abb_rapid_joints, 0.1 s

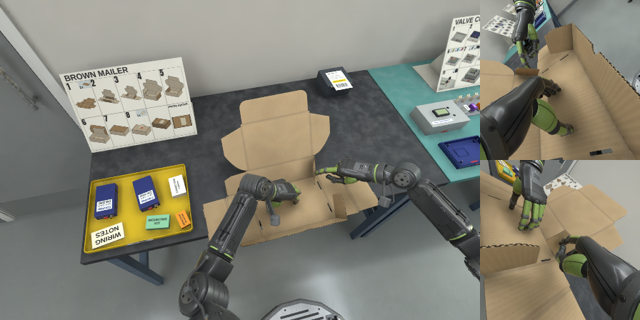R joints 27 33 -27 92 66 -51 -29, 551 -157 44, 22 24 -95, 65 69 32, 0, tips 33 78 95, 29 109 121, 6 40 64, -10 38 59, -22 37 55. L joints 49 22 -53 77 74 -68 -45, 511 41 17, 1 0 -100, -15 99 0, 80, tips 14 0 124, 21 -96 126, 3 -95 125, -13 -97 122, -28 -97 106. Torso joints 463. Base. Camera 198 252 848, 53 -11 -84, -22 -97 -1
T_ROB_R: MoveAbsJ [27.3,33.5,-26.6,91.6,65.8,-51.5,-29.4], vmax, fine, tool0;
T_ROB_R: g_MoveTo 0.0;
T_ROB_R: Set_thumb [32.6,78.2,94.5];
T_ROB_R: Set_index [28.9,109.2,121.2];
T_ROB_R: Set_middle [5.7,39.9,63.8];
T_ROB_R: Set_ring [-9.9,37.5,58.8];
T_ROB_R: Set_little [-22.1,37.2,54.9];
T_ROB_L: MoveAbsJ [48.9,22.4,-53.5,77.2,74.5,-68.0,-45.1], vmax, fine, tool0;
T_ROB_L: g_MoveTo 80.1;
T_ROB_L: Set_thumb [14.1,-0.5,124.5];
T_ROB_L: Set_index [20.8,-95.8,125.9];
T_ROB_L: Set_middle [3.3,-95.3,124.7];
T_ROB_L: Set_ring [-12.5,-97.4,121.9];
T_ROB_L: Set_little [-27.7,-97.4,106.0];
Set_torso [462.8];
Set_base [0.0,0.0,0.0];

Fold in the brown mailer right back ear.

T_ROB_R: MoveAbsJ [24.1,26.9,-27.4,96.6,42.0,-50.0,-8.2], vmax, fine, tool0;
T_ROB_R: Set_thumb [32.9,77.8,95.2];
T_ROB_R: Set_index [29.5,110.5,120.8];
T_ROB_R: Set_middle [5.7,39.5,64.2];
T_ROB_R: Set_ring [-10.0,37.6,59.3];
T_ROB_R: Set_little [-22.1,37.9,54.1];
T_ROB_L: MoveAbsJ [48.5,22.2,-53.9,76.1,74.2,-68.1,-45.6], vmax, fine, tool0;
T_ROB_L: g_MoveTo 82.7;
T_ROB_L: Set_thumb [14.8,1.8,124.3];
T_ROB_L: Set_middle [3.7,-96.1,125.8];
T_ROB_L: Set_ring [-12.5,-97.5,121.9];
T_ROB_L: Set_little [-27.6,-97.5,106.0];
Set_base [-0.1,0.1,0.0];
